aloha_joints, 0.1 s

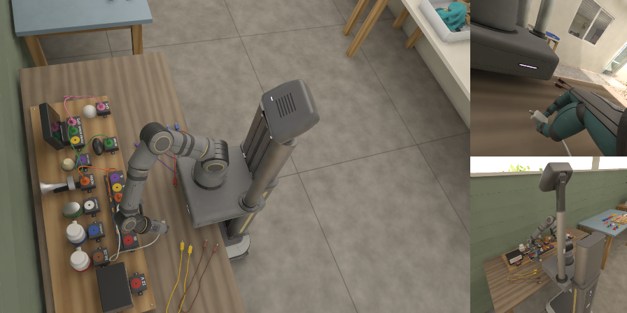R joints 14 48 41 109 -6 67 -105, 289 145 47, -20 -29 -94, -80 60 -2, 3, tips 13 28 104, 14 50 105, 5 37 54. Torso joints 579. Base. Camera 415 608 1556, -29 -40 -87, -94 31 17
[0.236, 0.839, 0.722, 1.895, -0.110, 1.167, -1.839, 0.03, 0.013, 0.028, 0.104, 0.014, 0.050, 0.105, 0.005, 0.037, 0.054, 0.579, 0.000, 0.000, 0.000]

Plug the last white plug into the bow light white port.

[0.084, 0.926, 0.653, 1.852, -0.213, 1.295, -1.779, 0.00, 0.016, 0.044, 0.099, 0.016, 0.034, 0.099, 0.005, 0.038, 0.052, 0.579, 0.000, 0.000, 0.000]
